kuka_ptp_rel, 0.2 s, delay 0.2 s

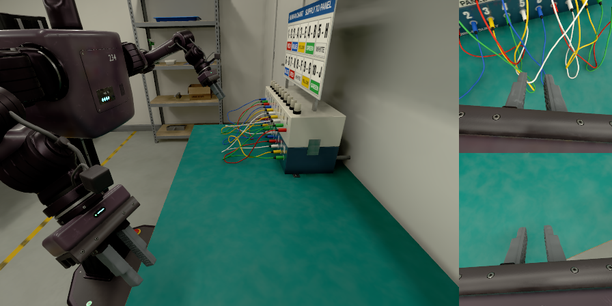R joints 92 111 -94 136 -58 -21 118, 401 -414 141, 57 -10 -82, -18 -98 0, 23. L joints 111 113 -90 136 -75 2 102, 392 385 219, 56 -12 -82, -21 -98 0, 23. Torso joints 638. Base. Camera 574 -611 449, -13 88 -46, 99 14 -2

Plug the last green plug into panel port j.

R: PTP_REL {A1 -0.18, A2 -0.04, A3 -0.34, A4 -0.08, A5 0.46, A6 -0.25, A7 -0.21}
L: PTP_REL {A1 -0.41, A2 0.52, A3 -0.01, A4 -0.07, A5 0.37, A6 0.09, A7 -0.56}
SET_torso({t1 1.9})
